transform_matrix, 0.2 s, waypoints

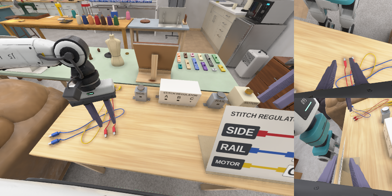R 389 -337 1110, -39 63 -67, 86 -1 -51, 39. L 337 186 980, -15 -8 -98, -37 93 -2, 40. Base. Head 6 48. Camera 148 8 1346, 66 7 -74, 11 -99 0
right matrix: 0.328 0.863 -0.386 0.389 0.776 -0.013 0.630 -0.337 0.539 -0.506 -0.674 1.110; gripper: 0.039
left matrix: -0.915 -0.375 -0.151 0.337 -0.366 0.927 -0.084 0.186 0.172 -0.021 -0.985 0.980; gripper: 0.040
base: 0.000 0.000 0.000
head: 0.106 0.839

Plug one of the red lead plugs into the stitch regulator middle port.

right matrix: 0.328 0.863 -0.385 0.389 0.776 -0.013 0.630 -0.337 0.539 -0.505 -0.674 1.110
left matrix: -0.917 -0.370 -0.150 0.337 -0.365 0.929 -0.064 0.187 0.163 -0.004 -0.987 0.979
